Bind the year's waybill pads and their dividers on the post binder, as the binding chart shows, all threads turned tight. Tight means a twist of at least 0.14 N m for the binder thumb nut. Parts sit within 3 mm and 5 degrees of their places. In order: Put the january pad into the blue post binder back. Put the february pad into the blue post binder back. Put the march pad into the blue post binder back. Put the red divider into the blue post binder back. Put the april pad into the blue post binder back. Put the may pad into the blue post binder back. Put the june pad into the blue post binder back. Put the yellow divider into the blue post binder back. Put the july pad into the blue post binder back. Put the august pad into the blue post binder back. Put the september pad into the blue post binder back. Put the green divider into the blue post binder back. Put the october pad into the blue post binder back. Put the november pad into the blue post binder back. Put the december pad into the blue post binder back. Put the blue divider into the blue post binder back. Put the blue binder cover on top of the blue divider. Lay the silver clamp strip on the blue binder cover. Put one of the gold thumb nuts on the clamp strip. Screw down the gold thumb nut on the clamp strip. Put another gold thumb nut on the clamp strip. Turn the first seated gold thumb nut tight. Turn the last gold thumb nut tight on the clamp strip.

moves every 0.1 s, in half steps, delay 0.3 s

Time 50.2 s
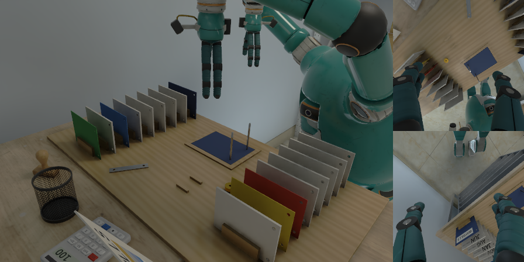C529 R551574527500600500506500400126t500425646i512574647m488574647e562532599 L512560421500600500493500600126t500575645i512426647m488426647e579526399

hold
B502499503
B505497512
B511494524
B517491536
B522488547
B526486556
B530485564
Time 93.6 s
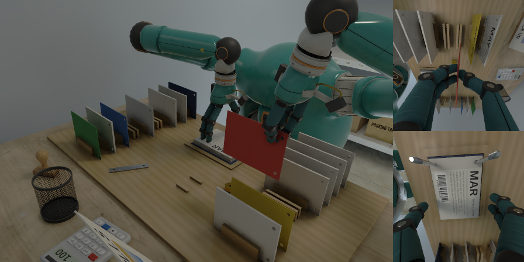C529 R525606456499600497429497430116t500433645i512566647m488566647e464550500 L544576381482597518429500429000t500506645i512493646m488493646e622552375

R506448474476496528500 L528554474
R504460472474496530500
R504466470474496530500 L496492504
R504468470474496528500 L474450524
R504468472474496528500 L459422541502498498500
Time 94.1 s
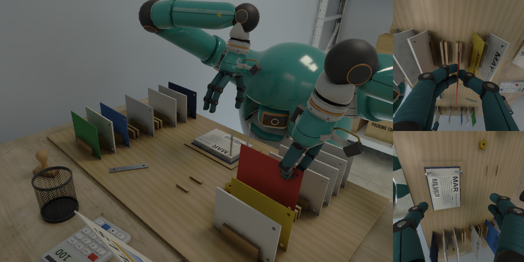C529 R526586449477595478435468431116t500433645i512566647m488566647e474535499 L551590374482597518429500429000t500506645i512493646m488493646e632557375

R504468472474496528500 L454420553508498493500
R504468472474496528500 L458436557513500489500
R504472474476496526500 L468470554521500483500
R504476478481496521500 L477498552529498478500e444492504
R503488488491498511500 L481510549530498476500
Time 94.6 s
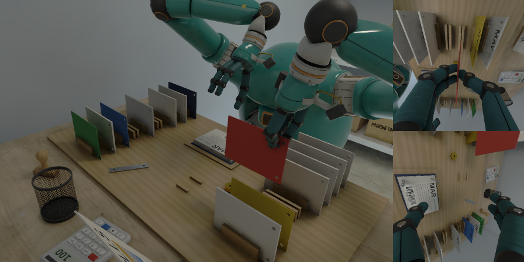C529 R526577440455577455451437440116t500433645i512566647m488566647e484527495 L542573386486596523430507429000t500506645i512493646m488493646e616551375

R500496496 L481510549530498476500t500477487i500521489m500519491
R498500500498500500500 L479510552530500474500
L478508554530500476500
L472504560531498478500
L468500562529496478500
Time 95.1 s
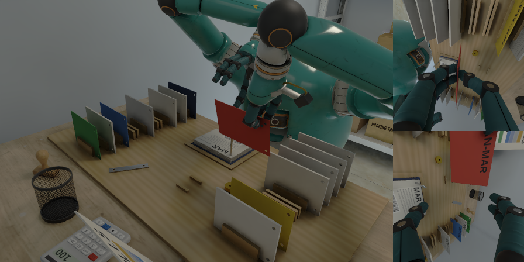C529 R526574437449568448458427446116t500433645i512566647m488566647e487524494 L537574401507587549437542435000t500506645i512493646m488493646e601552376

L466494558527496482500
L471494548521498489500
L484496525512498495500
hold
hold
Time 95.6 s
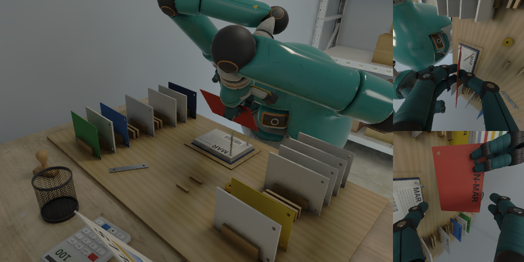C529 R526574437449568448458427446116t500433645i512566647m488566647e487524494 L529573417521570569448567447000t500506645i512493646m488493646e588556378

L502500500500500500500
R500500500
L500500500
hold
hold
R495512490492500507500e508498495
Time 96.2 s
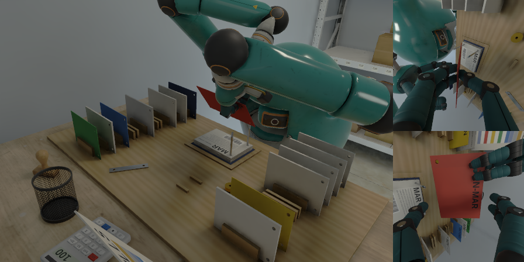C529 R526574437449568448458427446116t500433645i512566647m488566647e487524494 L528573418521568570449568448000t500506645i512493646m488493646e588556378

R491524479485500511500
R486526475489500509500
R485522479t500505500i500496500m500496500
R489514489t500513500i500489500m500488500
Ri500489500m500488500
Rt500501501i500501500m500499500
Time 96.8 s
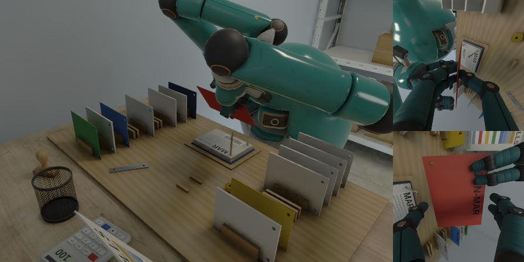C529 R523579432445561443462421451115t500434645i512565647m488565647e488526491 L528573418521568570449568448000t500506645i512493646m488493646e588556378

R500500500t500503502i500499501m500498501
Rt500509503i500494502m500494502
Rt500512502i500490502m500490502
Rt500513501i500489501m500488501
Rt500513500
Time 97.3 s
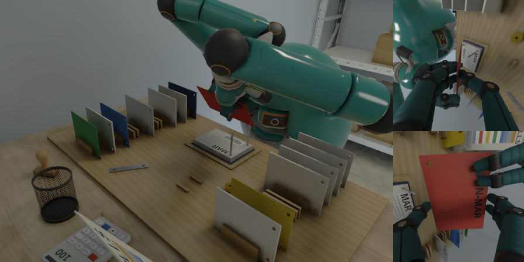C529 R523579432445561443463421451102t500440647i512559647m488559647e487527491 L528573418521568570449568448000t500506645i512493646m488493646e588556378

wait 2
Ri500491501m500490501 Lt500482491i500516492m500514493
L500498498t500494497i500506498m500505498
Lt500501500i500499500m500499500
L500496498t500502500i500498500m500498500
L497492492t500503500i500497500m500497500
R500502502502500500500 L497486484498500500500t500499499i500501499m500501499
R499508512508500493500 L504480476492502503500t500504500i500496500m500496500
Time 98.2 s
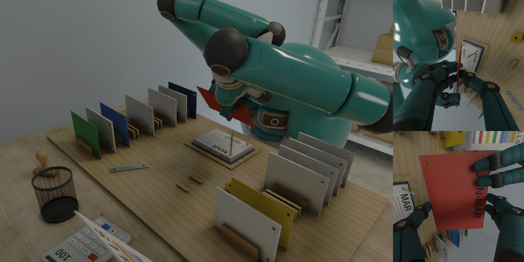C529 R523579432445561443462421451100t500441646i512558647m488558647e487527491 L528573417521568570449568448000t500509646i512492647m488491647e588556378

R498514522515502485500 L516478471484502507500t500504500e514474503
R496518532521502479500 L533492480477502510500t500513500i500488500m500487500e544468497
R494522536524504474500 L547510491469504512500t500504500i500497500m500496500e561478490
R495526538526504472500 L556516498465504514500t500510500i500490500m500490500e569486487
R495526538526504472500 L556516500465504516500t500503500i500496500m500496500e572484491
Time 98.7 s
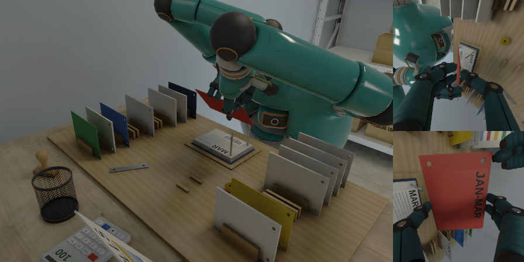C529 R523582436451572450455430444100t500441646i512558647m488558647e483528493 L532569411518577562445560442011t500514646i512487647m488486646e591551379

R495526538526504472500 L556518500465504514500t500511500i500488500m500488500
R493526539528504472500 L556518498465504514500t500503500i500496500m500496500
R493528539528502472500 L546514499471504512500t500510500i500490500m500490500
R495528538526502472500 L534510500479504509500t500515500i500485500m500485500
R493528539526504472500 L518506499488502505500t500523500i500477500m500477500
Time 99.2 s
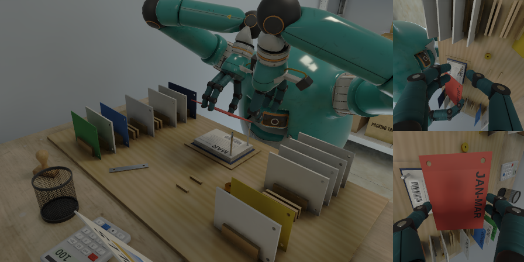C529 R522590448472592473438461433100t500441646i512558647m488558647e473536500 L547574410507594532436529429034t500526646i512475647m488474647e611547377

R492526537526504472500 L506502500t500527500i500473500m500473500
R494522530521502479500 Lt500528500i500472500m500472500
R497514520515502485500 Li500480499
R501508510 Lt500511499
Lt500505499
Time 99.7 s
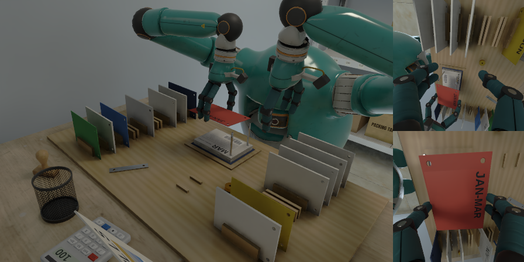C529 R521597458496600495430493429100t500441646i512558647m488558647e464545506 L551576410503597522434518427094t500556646i512445648m488444647e616547377

hold
R498500500 Lt500501500
hold
hold
hold
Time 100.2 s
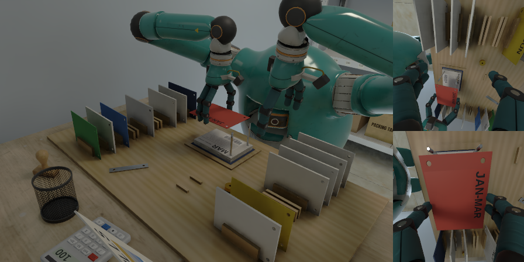C529 R521598460499600498430498429100t500441646i512558647m488558647e463547507 L551576410503597522434519428116t500568645i512435647m488434647e616547377

R515502487502500500500
R528506476504500500500e520492463
R523508480
R507508491
R500508500
R500508502
